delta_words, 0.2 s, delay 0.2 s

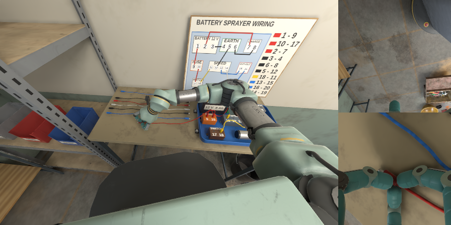R -153 525 363, -52 85 11, 83 53 -18, 7, tips 0 -11 131, 11 6 132, -10 5 132. L -410 205 50, 0 100 0, 99 0 17, 142, tips 0 82 147, 71 -41 147, -71 -41 147. Base. Head -10 50. Camera 531, 0 77 64, 100 0 0

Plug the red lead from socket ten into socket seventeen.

R up 14 close 7t500500501i495498497m505498497 L tipaway 0 B500500500
